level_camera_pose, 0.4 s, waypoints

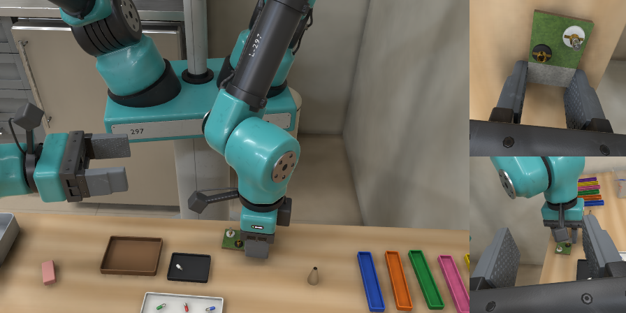R -161 407 473, 99 1 13, 13 -1 -99, 64. L 45 584 479, 0 100 0, 15 0 99, 39. Camera 596, 1 64 77, 100 -1 0
R460602368599501513513499401064 L511646370500600500515500599039

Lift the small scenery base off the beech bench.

R467602369 L511636370500600500510500600020
